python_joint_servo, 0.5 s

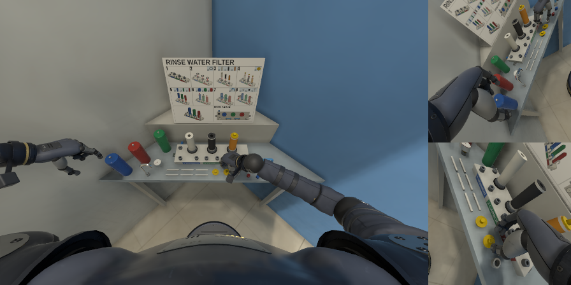R joints 23 35 -60 108 24 -54 22, 432 -67 64, 0 0 -100, 77 64 0, 27, tips 15 26 125, 24 68 125, 6 67 126, -10 40 66, -22 39 59. L joints 34 114 -63 118 135 -30 -60, 348 444 282, 0 0 -100, -78 62 0, 43, tips 15 -8 125, 15 -86 126, 6 -44 74, -10 -40 66, -21 -39 60. Torso joints 887. Base. Head 0 55. Camera 122 0 737, 57 0 -82, 0 -100 0
right.servo_j([0.397, 0.617, -1.041, 1.877, 0.422, -0.936, 0.389])
right.gripper.move(0.027)
right.move_thumb(0.015, 0.026, 0.125)
right.move_index(0.024, 0.068, 0.125)
right.move_middle(0.006, 0.067, 0.126)
right.move_ring(-0.010, 0.040, 0.066)
right.move_little(-0.022, 0.039, 0.059)
left.servo_j([0.590, 1.991, -1.103, 2.056, 2.361, -0.531, -1.055])
left.gripper.move(0.043)
left.move_thumb(0.015, -0.008, 0.125)
left.move_index(0.015, -0.086, 0.126)
left.move_middle(0.006, -0.044, 0.074)
left.move_ring(-0.010, -0.040, 0.066)
left.move_little(-0.021, -0.039, 0.060)
torso.move(0.887)
base.move(0.000, 0.000, 0.000)
head.move(-0.001, 0.960)

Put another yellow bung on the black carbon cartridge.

right.servo_j([0.393, 0.614, -1.044, 1.867, 0.416, -0.925, 0.388])
right.move_little(-0.021, 0.039, 0.059)
left.servo_j([0.589, 1.990, -1.102, 2.056, 2.360, -0.531, -1.054])
left.gripper.move(0.042)
